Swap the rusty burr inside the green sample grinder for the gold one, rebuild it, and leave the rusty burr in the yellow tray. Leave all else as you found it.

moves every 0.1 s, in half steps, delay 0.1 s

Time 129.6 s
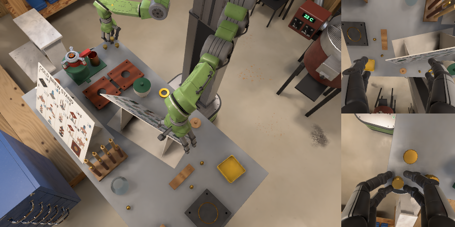C565 R418793518501600500448500415022t518481647i518519647m482519646r482481647e492719503 L511719334500600500430500572126t518574647i518426647m482426647r482574647e546676400

R500452498
R493434487500494500500
R483422472500488500500t500497500i500503500m500503500r500497500
R471422453500480500500t500492500i500508500m500509500r500492500
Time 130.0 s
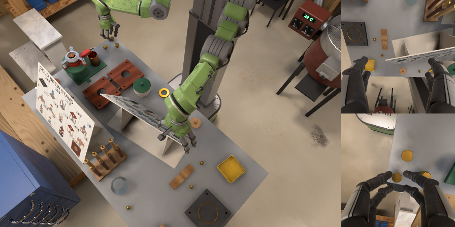C565 R417784516500600500449500414022t518481647i518519647m482519646r482481647e493718503 L511719334500600500430500572126t518574647i518426647m482426647r482574647e546676400

R462428440498474500500t500487500i500513500m500514500r500486500
R457432431498472498500t500486500i500514500m500515500r500485500
R457432431500472498500m500510500
R457432433500472500500
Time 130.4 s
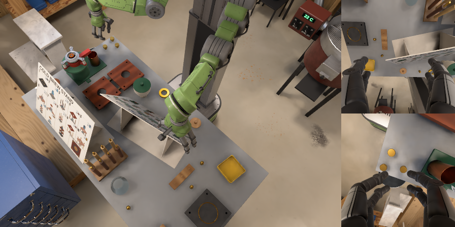C565 R408767502500600500467500406049t518467647i518532647m482533647r482468647e483715503 L511719334500600500430500572126t518574647i518426647m482426647r482574647e546676400

R459432433498472500500r500498500
R459436431498472500500
R457442427498472500500
R454450423498472500500
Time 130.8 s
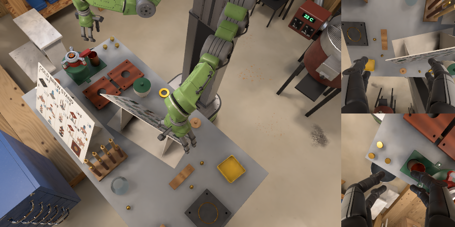C565 R399753488500600500487500401055t518464647i518535647m482535647r482464647e470710499 L511719334500600500430500572126t518574647i518426647m482426647r482574647e546676400

R450456421498470500500
R448466418500470500500
R448472416500472500500
R452476421498474500500
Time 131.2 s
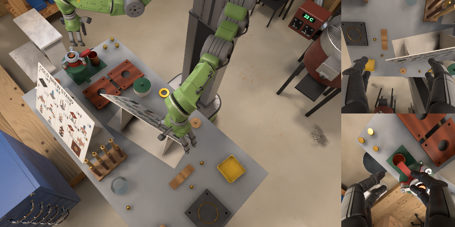C565 R389745472501600501506500400055t518464647i518535647m482535647r482464647e460705493 L511719334500600500430500572126t518574647i518426647m482426647r482574647e546676400

R457482429498478502500
R471498451498484502500
R485512472498490502500
R495520489
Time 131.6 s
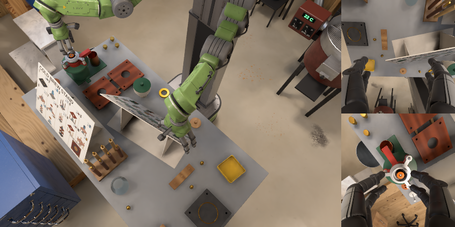C565 R380742457501600501523500403055t518464647i518535647m482535647r482464647e449698485 L511719334500600500430500572126t518574647i518426647m482426647r482574647e546676400

R500518500
R502508502
hold
hold
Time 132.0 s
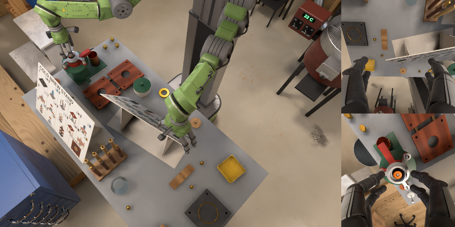C565 R379746456501600500524500403055t518464647i518535647m482535647r482464647e448699484 L511719335500600500430500572126t518574647i518426647m482426647r482574647e546676400

hold
hold
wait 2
R502514502t500505500i500495500m500495500r500505500
R502528502
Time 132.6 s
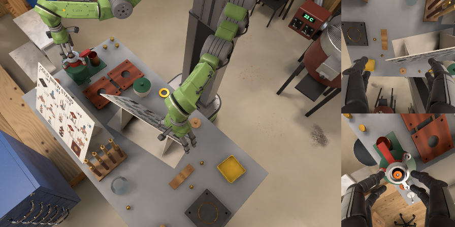C565 R379747456501600500525500403054t518465647i518535647m482535647r482465647e449700484 L511719334500600500430500572126t518574647i518426647m482426647r482574647e546676400

R504534502t500505500i500495500m500495500r500505500
R504532502i500496499
R502526502t500508498i500488497m500489497r500511497
R502516502t500503499i500496499m500496499r500504499
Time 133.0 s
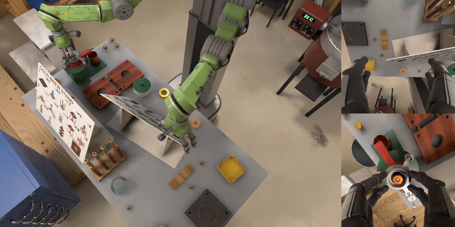C565 R379754456501600500524500403041t518471646i518528646m482529646r482471646e449701485 L511719334500600500430500572126t518574647i518426647m482426647r482574647e546676400

R502506500t500500501i500501500m500500501r500500501
Rt500499501i500503501m500503501r500498501
Rt500499501m500502501
Rt500503500m500498500
Rt500509500m500492500
Rt500504499i500496499m500496499r500504499
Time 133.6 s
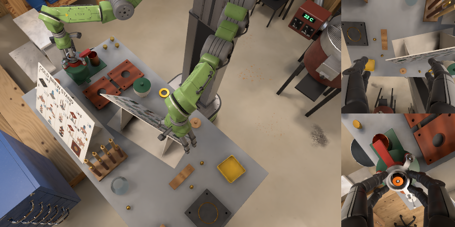C565 R379755456500600500524500403042t518471647i518530647m482529647r482471646e450702485 L511719334500600500430500572126t518574647i518426647m482426647r482574647e546676400

Rt500509497i500486497m500487497r500514497
Rt500515494i500477493m500478492r500523493
Rt500518494i500476492m500475491r500524492
hold
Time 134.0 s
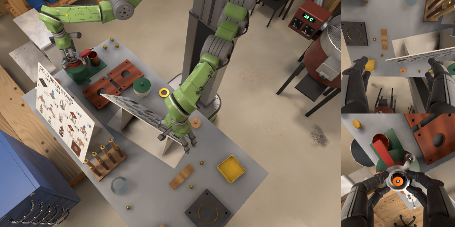C565 R379755456500600500525500403036t519474646i518526646m482526646r482474646e450702485 L511719334500600500430500572126t518574647i518426647m482426647r482574647e546676400

Ri500478493r500522493
Rm500477492
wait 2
R502476502
R504450502
R508420505
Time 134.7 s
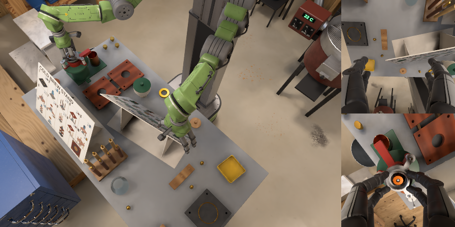C565 R379750456500600500525500403036t519474646i518526646m482526646r482474646e449701485 L511719334500600500430500572126t518574647i518426647m482426647r482574647e546676400

R517408510500502500500
R530430519500514500500
R543466529500528500500
R555498536500536498500
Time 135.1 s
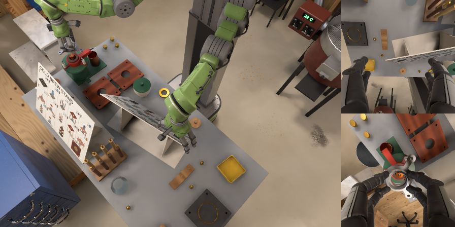C565 R385737459500600499515499401036t519474646i518526646m482526646r482474646e453699487 L511719334500600500430500572126t518574647i518426647m482426647r482574647e546676400

R562514543502538498500e557514528 Le498502498
R566522545502538498500
R568522545500538498500
R568526545500538498500
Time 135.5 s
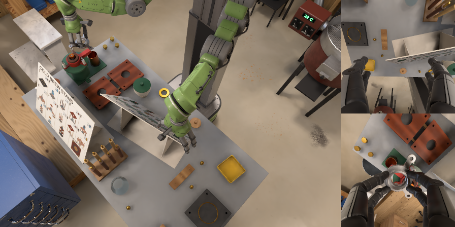C565 R396740467500600500490500400036t519474646i518526646m482526646r482474646e463702491 L511719334500600500430500572126t518574647i518426647m482426647r482574647e546676400

R566524543500538500500
R564530543502538500500
R562536541502538498500
R556544538500538498500
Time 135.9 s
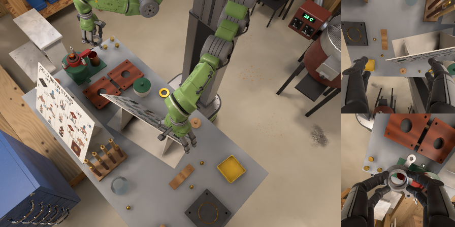C565 R410746476499600500463500407036t519474646i518526646m482526646r482474646e478709498 L511719334500600500430500572126t518574647i518426647m482426647r482574647e546677400

R549554533500538498500
R543562529500538498500
R538568524500536500500
R530578519500528500500
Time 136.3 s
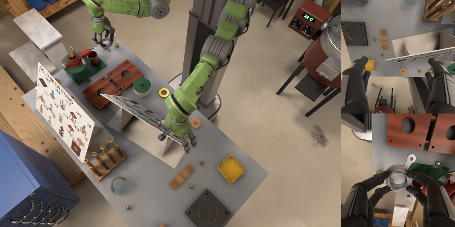C565 R420759483500600500438500421036t519474646i518526646m482526646r482474646e491715502 L511719334500600500430500572126t518574647i518426647m482426647r482574647e546677400

R524588517500520500500
R517598512
R509600507
R504584502500500502500
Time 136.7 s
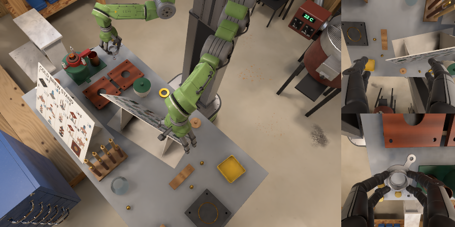C565 R425781486501600500429501430036t519474646i518526646m482526646r482474646e499717504 L511719334500600500430500572126t518574647i518426647m482426647r482574647e546677400

R502564500
R500540500500500502500
R500522502
R502510502
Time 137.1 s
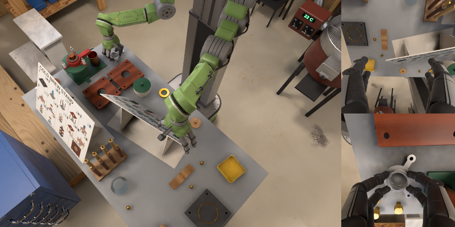C565 R425792486500600500429500430036t519474646i518526646m482526646r482474646e499718504 L511719334500600500430500572126t518574647i518426647m482426647r482574647e546677400

hold
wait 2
Rt499512496i501483495m501483495r501517495
R502500500t500504499i500494499m500494499r500506499
R502484500t500499500i500501500m500501500r500499500
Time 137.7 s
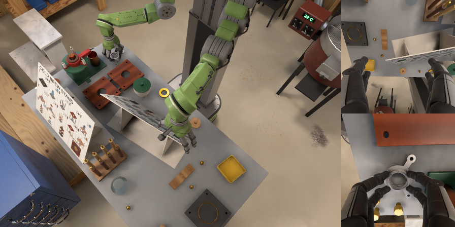C565 R425792486500600500429500430036t519474646i518526646m482526646r482474646e499718504 L511719334500600500430500572126t518574647i518426647m482426647r482574647e546677400

R502466500t500499500i500501500m500501500r500499500
R500458502t500499500i500501500m500502500r500499500
R500462502t500498500i500502500m500502500r500498500
R502476502t500494500i500505500m500506500r500495500
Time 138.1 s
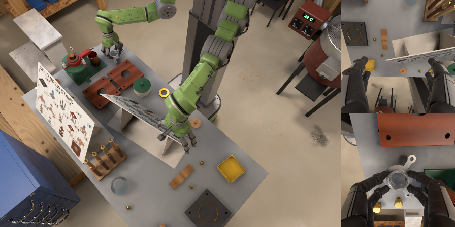C565 R425784486500600500429500430041t519471646i518529646m482528646r482472646e500718504 L511719334500600500430500572126t518574647i518426647m482426647r482574647e546677400

Rt500492500i500508500m500508500r500492500
Rt499493500m500507500r500493500
Rr500495500
hold
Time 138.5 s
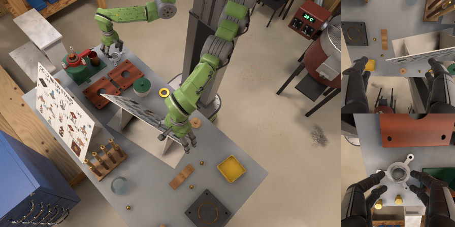C565 R425783486500600500429500430056t518463646i518536646m482536646r482464646e500717504 L511719334500600500430500572126t518574647i518426647m482426647r482574647e546677400

hold
Rt500498501i500503501m500503501r500497501
Rt500489503i500512503m500512503r500489503
Rt500479503i500524503m500525503r500476503
Rt500469500i500532500m500532500r500468500
Ri500527497m500527497r500472497
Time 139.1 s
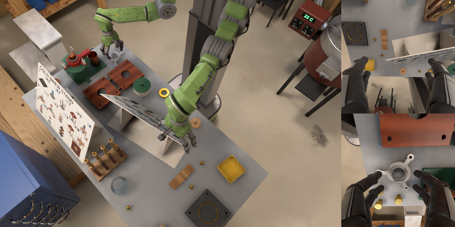C565 R425783486500600500429500430088t518448650i518552650m482552650r482448650e500717504 L511719334500600500430500572126t518574647i518426647m482426647r482574647e546677400

Rt500483497m500516497
Ri500507498r500493498
hold
hold
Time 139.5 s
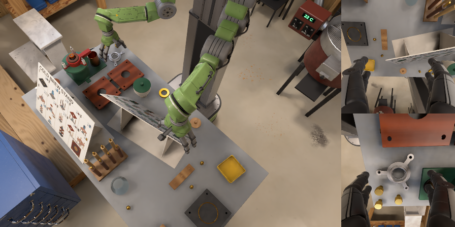C565 R425783486500600500429500430126t518427647i518573647m482574647r482427647e500717504 L511719334500600500430500572126t518574647i518426647m482426647r482574647e546677400

hold
R500474500t500509500i500494500m500494500r500506500
R496448498t500513500i500488500m500489500r500512500
R494420495i500488500m500489500r500512500
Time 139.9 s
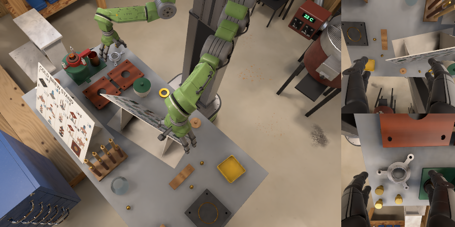C565 R425781486500600500429500430126t518428647i518573647m482573647r482427647e500717504 L511719334500600500430500572126t518574647i518426647m482426647r482574647e546677400

R492404495t500508500i500489500m500489500r500511500
R487396493500498500500t500506500i500488500m500489500r500512500
R477400486500494498500t500505500i500488500m500489500r500512500
R468420479500482498500t500505500i500488500m500489500r500512500
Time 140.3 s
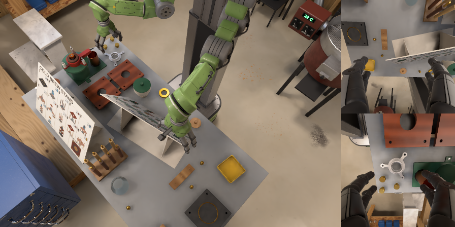C565 R423762484499600500429499429100t518441647i518558647m482558647r482442647e496716503 L511719334500600500430500572126t518574647i518426647m482426647r482574647e546677400

R458444474500468498500t500506499i500488497m500489499r500512497
R453464471500462498500t500507500i500488493m500489496r500512493
R451474469500462500500t500508500i500488488m500489491r500512488
R449484467500462500500t500509498i500495493m500494493r500505493
